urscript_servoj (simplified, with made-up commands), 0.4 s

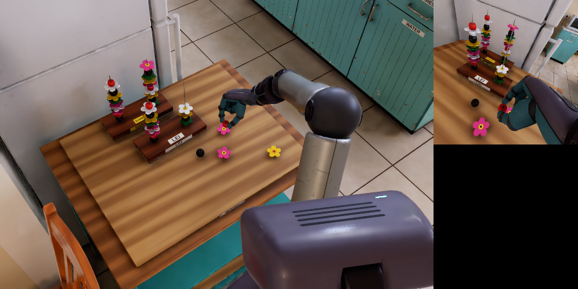R joints 47 38 14 91 47 48 -71, 554 -183 123, -3 38 -93, 98 17 4, 6, tips 15 32 124, 15 61 125, 7 44 65, -10 41 58, -21 40 53. Torso joints 665. Base. Camera -91 335 1141, 47 -35 -81, -58 -82 2
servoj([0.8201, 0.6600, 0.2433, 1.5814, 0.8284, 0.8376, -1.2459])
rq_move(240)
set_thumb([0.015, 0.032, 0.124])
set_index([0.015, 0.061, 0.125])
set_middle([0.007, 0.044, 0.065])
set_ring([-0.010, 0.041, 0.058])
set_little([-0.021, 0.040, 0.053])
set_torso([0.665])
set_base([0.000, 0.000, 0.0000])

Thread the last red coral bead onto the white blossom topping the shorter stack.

servoj([0.6672, 0.6054, 0.2034, 1.3547, 0.7221, 0.9581, -0.9282])
rq_move(255)
set_thumb([0.016, 0.040, 0.122])
set_index([0.017, 0.053, 0.123])
set_middle([0.007, 0.045, 0.063])
set_ring([-0.011, 0.043, 0.055])
set_little([-0.022, 0.042, 0.050])
